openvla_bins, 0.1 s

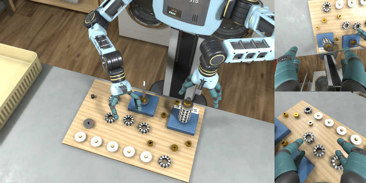R -42 83 1199, 25 94 25, -93 30 -22, 85, tips 19 -51 131, 19 51 131, -19 50 132, -19 -51 131. L 227 11 1044, 0 59 81, -90 -36 26, 112, tips 19 66 131, 19 -66 131, -19 -66 131, -19 66 131. Camera 1111, 0 -59 -81

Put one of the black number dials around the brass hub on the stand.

129 131 130 128 128 128 195 128 128 128 128 128 128 128 128 128 128 128 128 128 128 128 128 128 128 255 128 128 128 128 128 128 128 128 128 128 128 128
